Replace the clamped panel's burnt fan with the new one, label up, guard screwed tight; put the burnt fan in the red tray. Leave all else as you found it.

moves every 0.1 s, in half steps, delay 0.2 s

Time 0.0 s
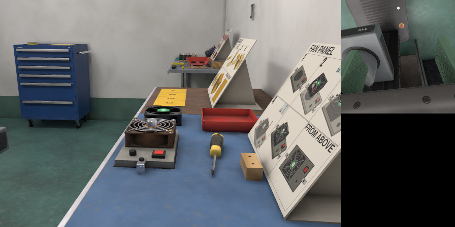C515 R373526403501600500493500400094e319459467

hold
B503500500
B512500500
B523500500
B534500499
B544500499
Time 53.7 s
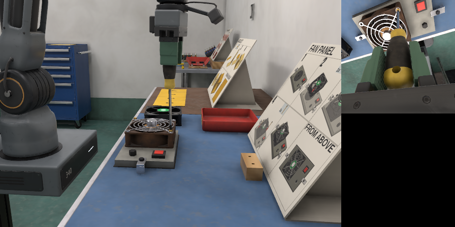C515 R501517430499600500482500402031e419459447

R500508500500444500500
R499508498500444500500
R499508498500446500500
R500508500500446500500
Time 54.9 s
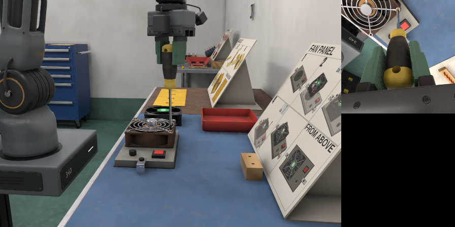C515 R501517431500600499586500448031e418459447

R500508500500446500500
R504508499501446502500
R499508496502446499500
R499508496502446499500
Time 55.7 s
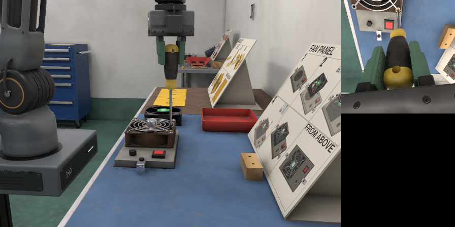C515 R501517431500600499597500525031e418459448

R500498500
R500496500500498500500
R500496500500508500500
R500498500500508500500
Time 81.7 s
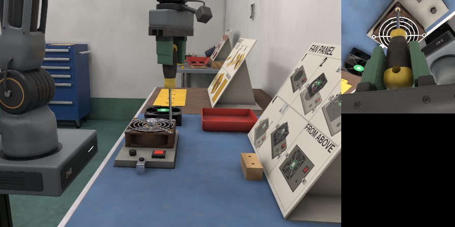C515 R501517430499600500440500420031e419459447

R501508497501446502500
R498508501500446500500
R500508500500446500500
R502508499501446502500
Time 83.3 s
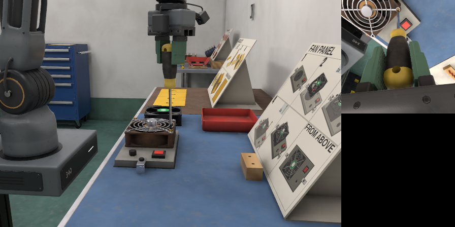C515 R501517431500600499582499443031e418459447

R500508500500446500500
R500508500500446500500
R500508500500446500500
R502508499501444502500
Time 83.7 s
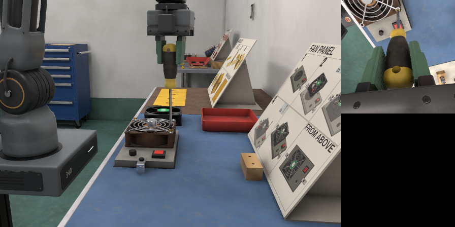C515 R501517431500600499598499479031e418459448

R502508499501444502500
R498508501500446500500
R498504501500454500500
R500498500
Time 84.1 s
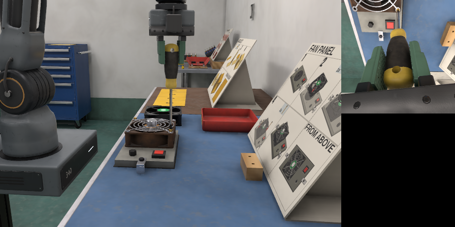C515 R501517431500600499598500520031e418459448

R502496499501498502500
R502496499501508502500
R499498496502508499500
R499498496
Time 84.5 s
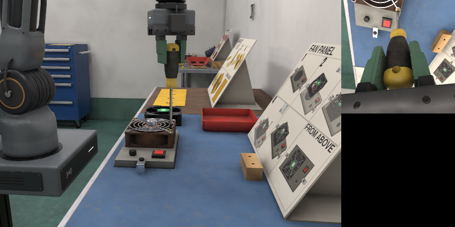C515 R501517431500600499595500532031e418459448

R500494500500502500500
hold
R501496502
hold
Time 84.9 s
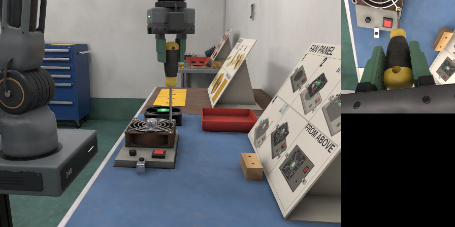C515 R501516431500600499596500529031e418459448

hold
hold
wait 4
R500500500500510500500
R500498500500542500500
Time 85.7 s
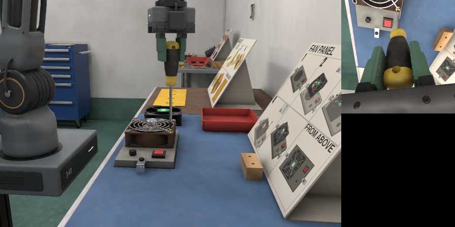C515 R501516431500600499596500529031e418459448

R500498500500572500500
R498500501500584500500
R497500499500586500500
R499498498500586500500
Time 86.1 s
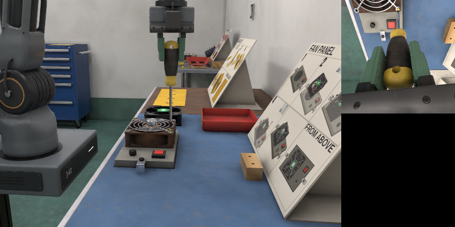C515 R501515431500600499600500501031e418459448

R500498500500586500500
R500500500500586500500
R500500500500584500500
R500500500500586500500
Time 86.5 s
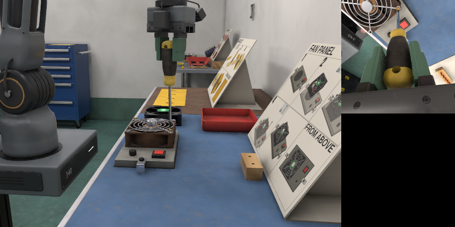C515 R501515430500600499581500441031e418459447

R501500502500586500500
R501500502500586500500
R501500502500586500500
R500500500500586500500
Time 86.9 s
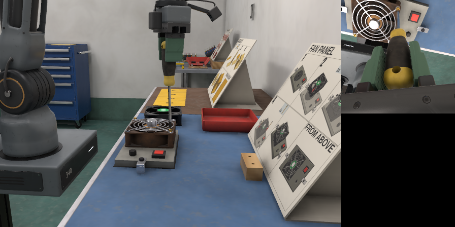C515 R501516430499600500530500404031e418459447

R500500500500586500500
R500500500500586500500
R502500499500584500500
R500498500500586500500
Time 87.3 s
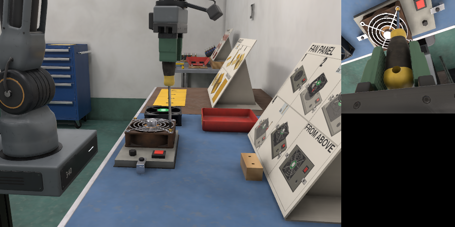C515 R501516430499600500466500406031e419459447

R500498500500586500500
R500500500500586500500
R500500500500576500500
R500500500500544500500
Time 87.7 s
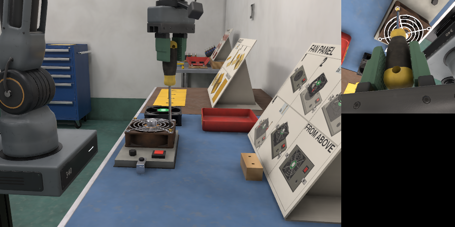C515 R501515430499600500417500444031e419459447

hold
hold
hold
hold
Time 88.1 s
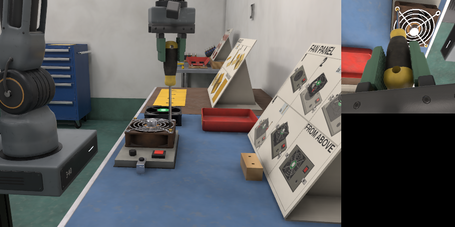C515 R500516430499600501403500477031e418459447

hold
hold
R502500499
hold
R502500499
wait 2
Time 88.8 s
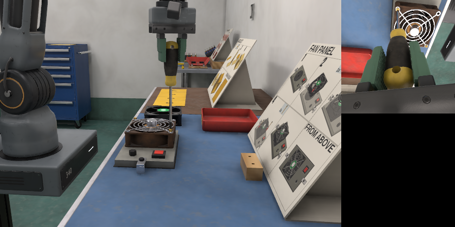C515 R501516430499600501403500477031e419459447

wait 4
R500502500
R500504500
R500504500
R500504500
R500506500
R500506500
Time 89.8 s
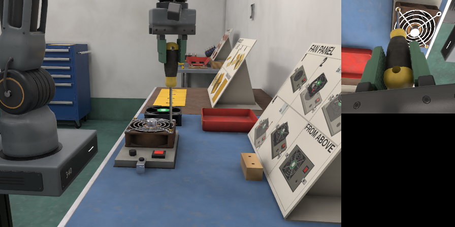C515 R501516430499600501403500477031e419459447

R500506500
hold
hold
R500504500
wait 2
R500506500
hold
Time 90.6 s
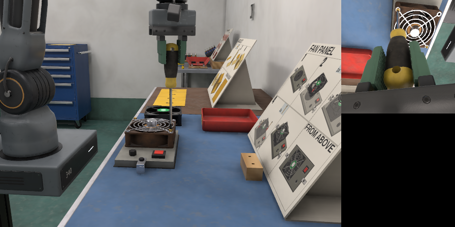C515 R501517430500600501403500477031e419459447

R500508500
R500508500500494500500
R500506500500474500500
R500508500500456500500
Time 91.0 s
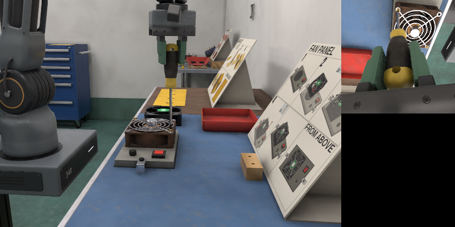C515 R501517430500600501403500476031e419459447

R500508500500446500500
R500508500500446500500
R500508500500446500500
R500508500500446500500
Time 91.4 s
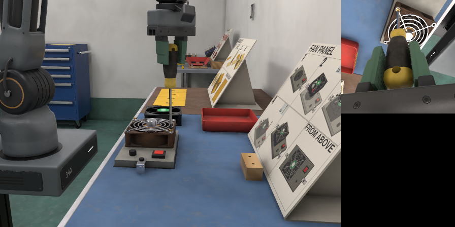C515 R501517430500600501415500447031e419459447

R500508500500446500500
R500508500500444500500
R500508500500444500500
R499508498500446500500
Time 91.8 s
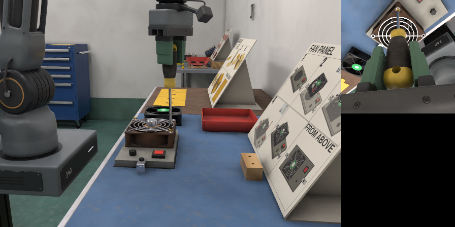C515 R501517430500600500442500418031e419459447

R499508498500446500500
R504508499501446502500
R504508500499446503500
R501508502498446501500
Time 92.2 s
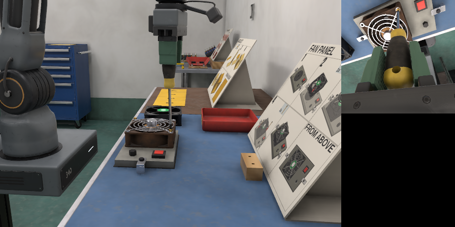C515 R501517430500600500479500402031e419459447

R496508501499446498500
R500508500500446500500
R502508499501444502500
R502508499501446502500
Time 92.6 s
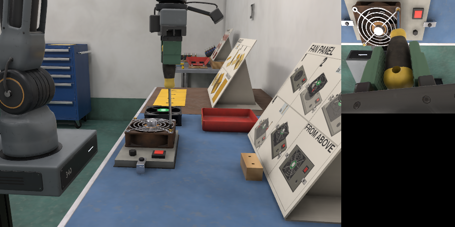C515 R501517431500600499519500402031e419459447

R500508500500446500500
R500508500500446500500
R500508500500446500500
R499508496502446499500
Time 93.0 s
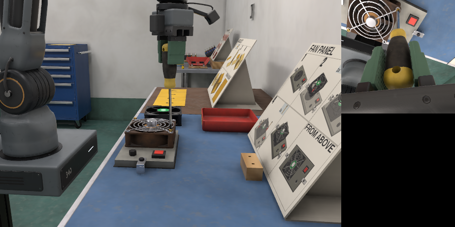C515 R501517431499600499556500417031e419459447

R500508500500446500500
R500508500500444500500
R500508500500444500500
R502508499501446502500
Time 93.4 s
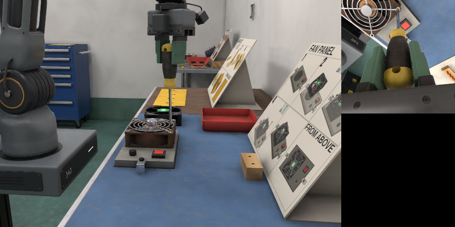C515 R501517431500600499584500445031e418459447

R504508499501446502500
R500508500500444500500
R500508500500446500500
R500508500500446500500
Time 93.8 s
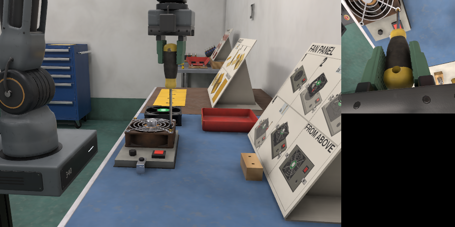C515 R501517431499600499598500483031e419459447

R502508499501446502500
R499504498502454499500
R499498498
R500496500500498500500
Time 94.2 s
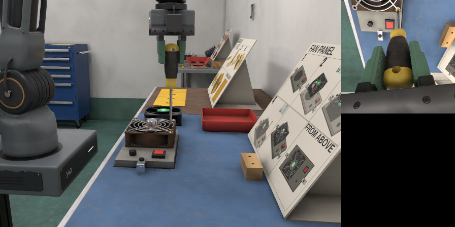C515 R501517431500600499598500522031e418459448

R500496500500508500500
R500498500500508500500
R500498500
R500496500
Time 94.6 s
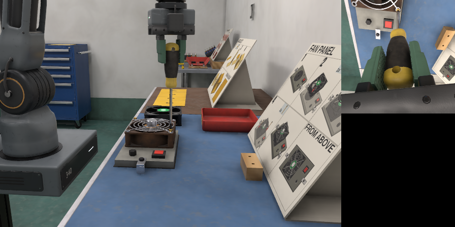C515 R501517431500600499597500524031e418459448

R500494500
R500494500
hold
hold
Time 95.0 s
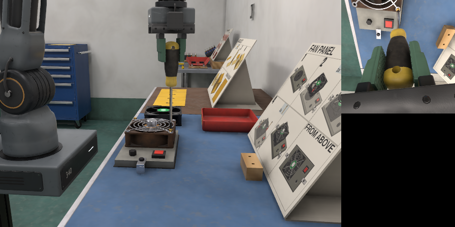C515 R501516431500600499597500523031e418459448

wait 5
R500500500500526500500
R500498500500560500500
R500498500500580500500
R500500500500584500500
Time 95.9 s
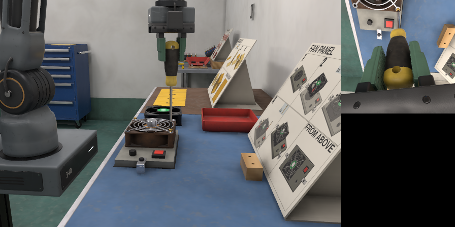C515 R501516431500600499599500516031e418459448

R500500500500586500500
R500500500500586500500
R500500500500586500500
R500500500500586500500
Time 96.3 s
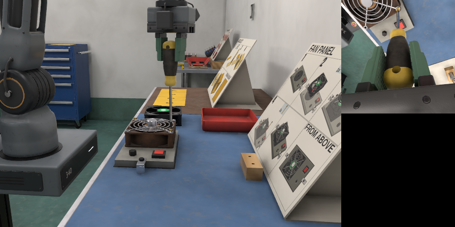C515 R501515431500600499590500456031e418459447

R500500500500588500500
R500500500500586500500
R501500502500586500500
R501498502500584500500
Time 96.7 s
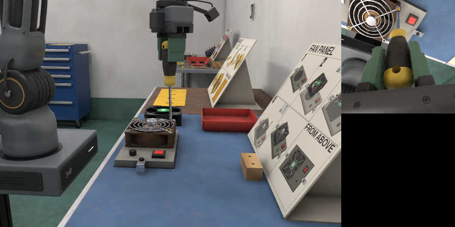C515 R501516431499600499546500411031e419459447

R500498500500584500500
R500500500500588500500
R499500496502588499500
R499500496502586499500
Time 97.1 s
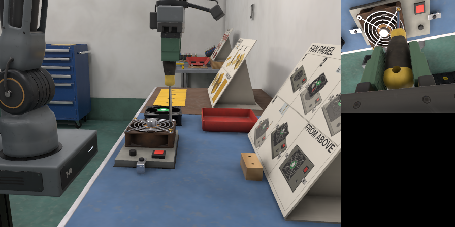C515 R501515430499600500484500401031e419459447

R500500500500586500500
R501500504498586501500
R500498500500586500500
R500498500500584500500
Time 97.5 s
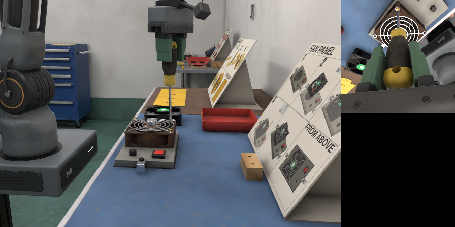C515 R501516430499600501427500431031e419459447

R500500500500560500500
hold
hold
R500498500500500500500
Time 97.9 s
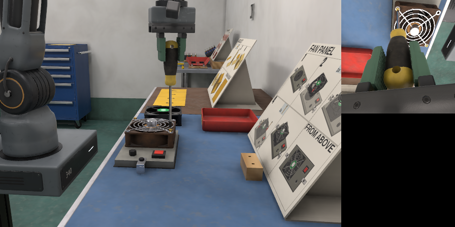C515 R501516430500600501402500481031e418459447

hold
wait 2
R500502500
R500504500
R500504500
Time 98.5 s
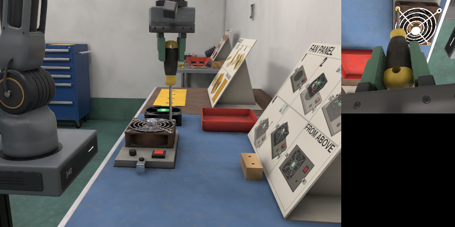C515 R501515430500600501401500483031e418459447

R500504500
R500504500
R500506500
R500506500
